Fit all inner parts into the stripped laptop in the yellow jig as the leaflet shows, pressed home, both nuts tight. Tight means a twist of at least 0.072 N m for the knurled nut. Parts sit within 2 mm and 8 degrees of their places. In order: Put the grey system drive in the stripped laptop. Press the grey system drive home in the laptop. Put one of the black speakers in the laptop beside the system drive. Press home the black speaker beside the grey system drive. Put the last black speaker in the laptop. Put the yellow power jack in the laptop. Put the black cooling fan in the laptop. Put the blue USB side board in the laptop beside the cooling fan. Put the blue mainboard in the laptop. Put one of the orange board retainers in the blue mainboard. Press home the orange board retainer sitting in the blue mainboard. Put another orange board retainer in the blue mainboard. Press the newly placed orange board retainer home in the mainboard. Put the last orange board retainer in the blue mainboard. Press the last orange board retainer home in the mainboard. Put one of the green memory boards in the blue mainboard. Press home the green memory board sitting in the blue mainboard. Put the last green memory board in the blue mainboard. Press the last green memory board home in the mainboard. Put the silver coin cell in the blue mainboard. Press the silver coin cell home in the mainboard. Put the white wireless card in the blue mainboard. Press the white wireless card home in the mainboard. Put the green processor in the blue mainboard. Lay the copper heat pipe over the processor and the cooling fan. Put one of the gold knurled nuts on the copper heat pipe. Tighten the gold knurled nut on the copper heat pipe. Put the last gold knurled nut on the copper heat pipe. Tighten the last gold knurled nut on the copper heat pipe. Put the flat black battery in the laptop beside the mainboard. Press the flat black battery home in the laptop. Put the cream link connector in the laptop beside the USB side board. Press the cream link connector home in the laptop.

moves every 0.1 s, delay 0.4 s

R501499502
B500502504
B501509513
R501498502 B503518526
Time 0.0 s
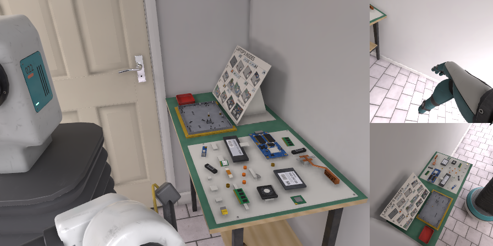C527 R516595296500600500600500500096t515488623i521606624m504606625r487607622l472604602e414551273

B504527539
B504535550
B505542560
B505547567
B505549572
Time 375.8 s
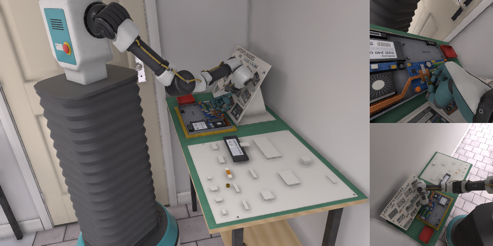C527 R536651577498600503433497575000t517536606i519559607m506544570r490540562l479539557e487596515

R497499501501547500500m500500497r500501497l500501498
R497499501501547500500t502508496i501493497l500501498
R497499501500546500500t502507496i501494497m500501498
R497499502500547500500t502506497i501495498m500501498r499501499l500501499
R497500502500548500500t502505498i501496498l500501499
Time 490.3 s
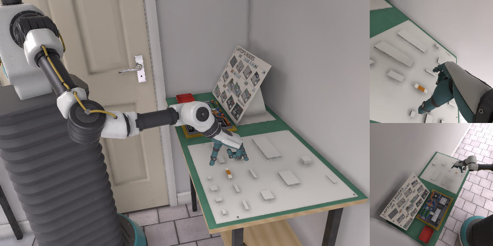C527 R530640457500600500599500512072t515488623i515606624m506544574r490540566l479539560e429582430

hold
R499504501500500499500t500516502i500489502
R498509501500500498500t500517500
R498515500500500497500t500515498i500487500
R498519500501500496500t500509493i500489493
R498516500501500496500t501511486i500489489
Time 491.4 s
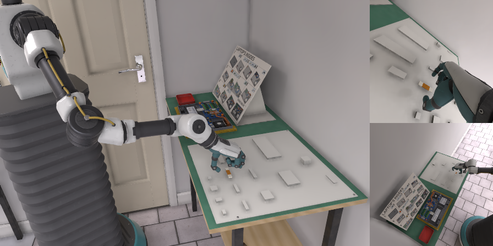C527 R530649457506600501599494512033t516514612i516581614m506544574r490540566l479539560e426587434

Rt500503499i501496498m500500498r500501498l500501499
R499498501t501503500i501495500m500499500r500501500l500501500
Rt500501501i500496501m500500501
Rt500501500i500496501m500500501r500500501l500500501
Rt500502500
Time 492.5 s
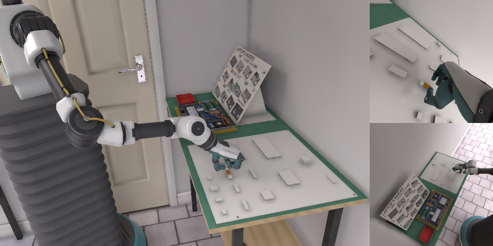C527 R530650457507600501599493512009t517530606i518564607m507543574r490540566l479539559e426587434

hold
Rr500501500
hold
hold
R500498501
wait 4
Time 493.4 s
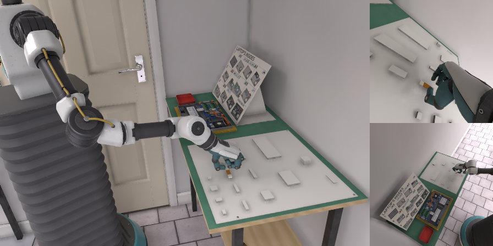C527 R530650457507600501599493512010t517529607i518564608m506543575r490540566l478539560e426587434

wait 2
R499502500
R499507501500501500500
R499510501
R498510501
R499507501499500500500
R500505501
hold
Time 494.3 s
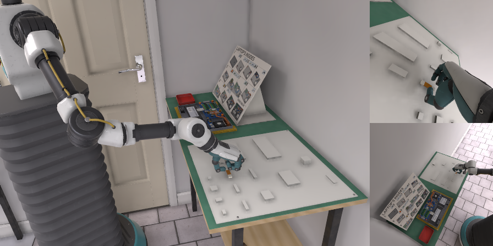C527 R530653457507600501599493512010t517529607i518564608m506543575r490540566l478539560e426589436

hold
R499498501
Rt500505500i500495500
hold
Ri500495500
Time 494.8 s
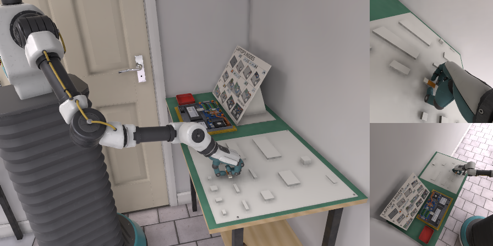C527 R530656457506600501599493512010t517529607i518564608m506543575r490540566l478539560e426591438

Rt500502500i500495500
Ri500495500
Rt500497499i500499499
Rt500500498i500499498m500500498r500500498l501500498
Rm500500497r500500497
Rt501503499i501497499m500500497l501500497
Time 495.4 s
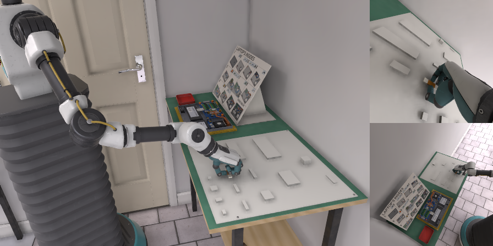C527 R530656457507600501599493512002t517534607i518558609m506543575r490540566l478539560e425591438

Rm500500497r500500497
Rm500500497l500500498
Rt500501500r500501498l500500498
Rm500500498l500501498
Ri500498499
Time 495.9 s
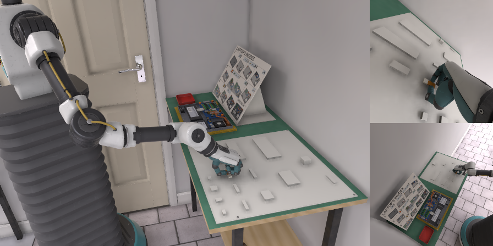C527 R530656457506600501599494512002t518534606i519557607m506543571r490540563l479539557e425591438

hold
hold
R499492500
R499484501
R499475508
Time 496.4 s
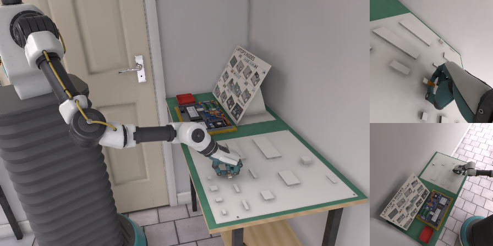C527 R530656457506600501599493512002t518534606i519557607m506543568r490541561l479540555e425591438

R498470517
R497477534500499500500
R496488549
R496496562500499500500
R497498568500498500500
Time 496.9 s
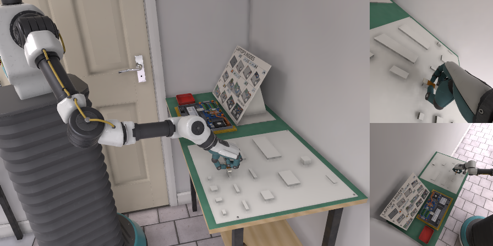C527 R530647460507600501599493512002t518534606i519557607m506543568r490541561l479540555e425588434

R497498569
R496498568500499500500
R495499569500499500500
R495499568500498500500
R496498569
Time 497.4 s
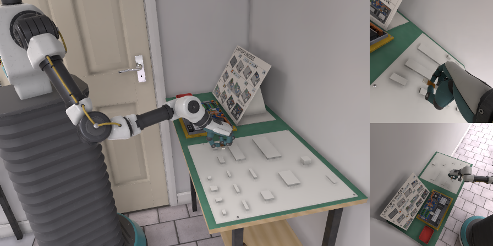C527 R527644492507600501599493514002t518534606i519557607m506543568r490541561l479540555e425601458

R496498567500499500500
R495498568500499500500
R495499564500498499500
R496499556
R496501548
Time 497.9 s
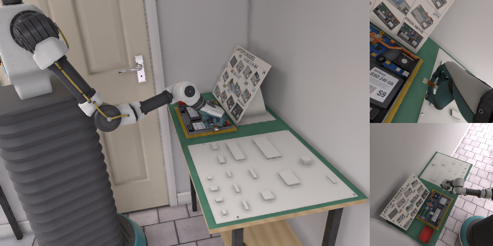C527 R524644528506600501598494516002t518534606i519557607m506543568r490541561l479540555e424604492

R497507534
R497514520500499500500
R498514509
R499511502
R499505500
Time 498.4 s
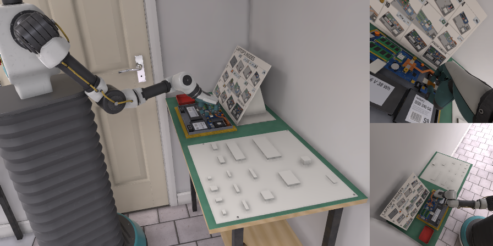C527 R522646556507600501598493518002t518534606i519557607m506543568r490541561l479540555e424597513

hold
hold
hold
hold
hold
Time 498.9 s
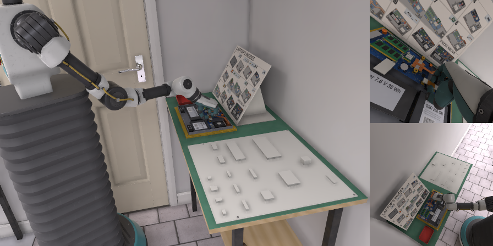C527 R521651558507600501598493519002t518534606i519557607m506543568r490541561l479540555e425596514

hold
hold
R499499500500501501500
R498500499499501502500
R498500499498501502500
R498501499498501502500
R498502500499501502500
R498502500
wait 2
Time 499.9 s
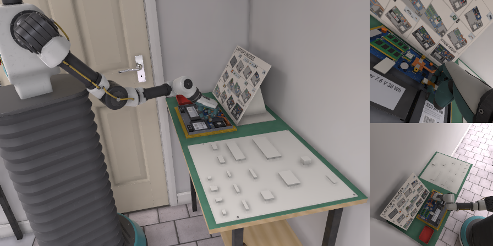C527 R521652558504600499598496518002t518534606i519557607m506543568r490541561l479540555e426595515

Ri500499500
Rt500499500i500501500
Rt500496501i500503500
Ri500503500
Rt500497501
Rt500497501
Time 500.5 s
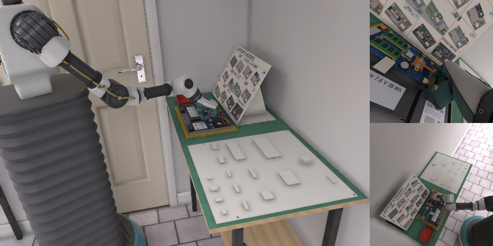C527 R521653558503600499599498517002t518534606i519558607m506543568r490541561l479540555e426595515

R498500500
Rt500497501
hold
Rt500497502
Rt500497502
hold
Rt500497502
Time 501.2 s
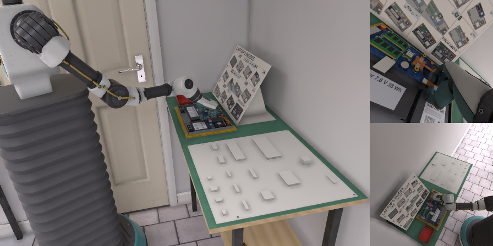C527 R521653558503600498599498517006t518531605i519561607m506543568r490541561l479540555e426595515

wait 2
R498496500t501497502
R498493500
R499490501t500501501i499502500m500500502r500500502l500499501
R499491501t499505499i500496500m500500506r500499505l500499505
R498494501501500501500t499506499
R497498501502500502500t499506499
R498500500i500498500
R498502500
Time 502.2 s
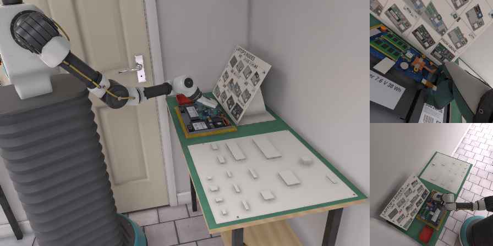C527 R521651558502600499599498517009t518529608i518561607m506543569r490541562l479540556e426595515

R499504500t500502500
R499504500t500501500
R499505500t501500499i501497499m500500499r500500499l500500499
R497508500m500500497r500500497l500500497
R497511500i500498500
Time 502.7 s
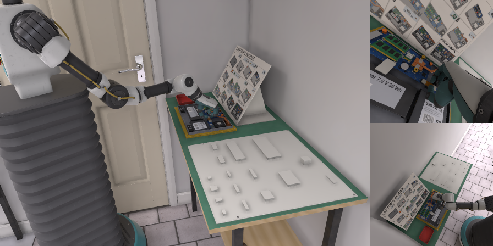C527 R520651558500600500599500517000t517536606i519557608m506543574r490540566l479539560e426595515

R496513499m500500497r500500497
R495516499m500500497l501501498
R495519499
R495521499r499501498
R494522499
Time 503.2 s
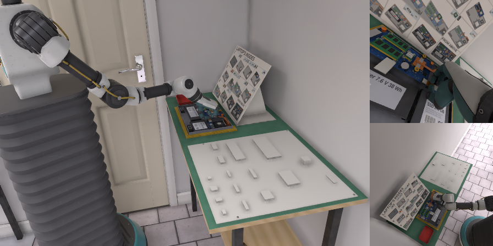C527 R521653558502600501599498517000t517536604i519554605m507543571r491540563l478539557e427595515

hold
hold
hold
R494515499i499501503
R494507499t500497504i499503504m500500502r500500502l500499501
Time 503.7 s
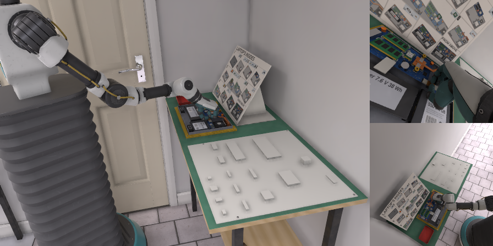C527 R521653558503600502599497517000t517537602i519554604m507543569r490541561l479541555e427594515

R494492499t500495504i499507504m500500505r500501503l501498503
R494477499i499508503r500501504l500499504
R494463497i499507502m500500502r500500502l500499502
R491457495t500495500i499506500m500500501r500500502l500500502
R485457490t499485501i498516500r500499501
R481460487t498483502i498516501
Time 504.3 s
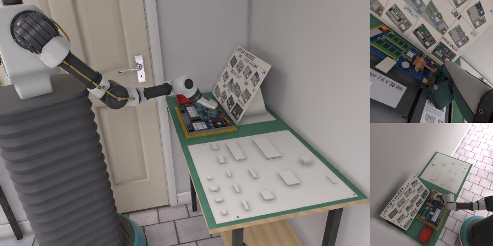C527 R520650558500600500599500517003t517533606i518560608m507543573r490542564l479539558e425596514

R481465487i498512501r500499501
R483470489
R488479492
R492486495t500499500
R496493498
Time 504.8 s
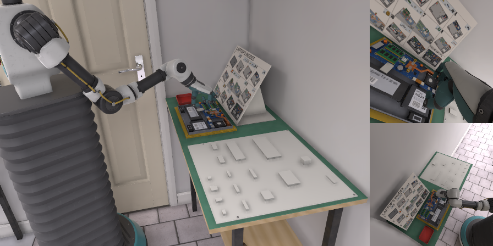C527 R513629552501600501599499517029t516516608i516578609m507543574r490541566l479539560e419600512

hold
hold
hold
hold
hold
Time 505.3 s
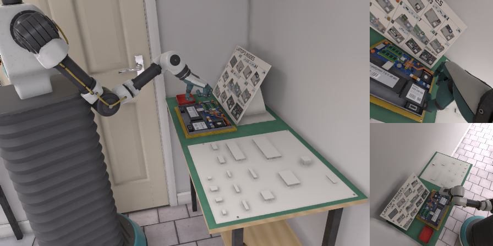C527 R509623549501600500599499517032t516515608i516579609m507543574r490540566l479539560e418601512

hold
hold
hold
hold
hold
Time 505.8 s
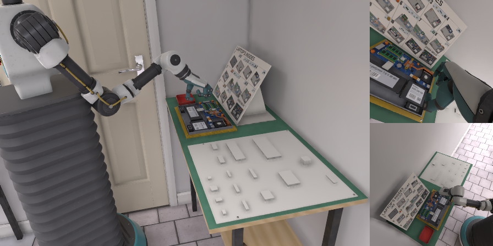C527 R510623549500600500599499517032t516514608i516579609m507543574r490540566l479539560e418601512

hold
hold
hold
hold
hold
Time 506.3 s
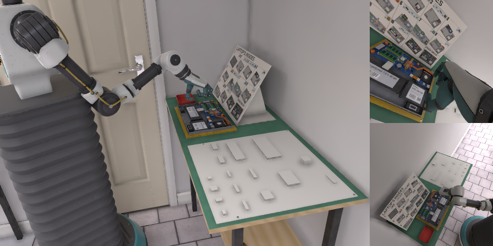C527 R510623549501600500599499517032t516514608i516579609m507543574r490540566l479539560e418601512

done
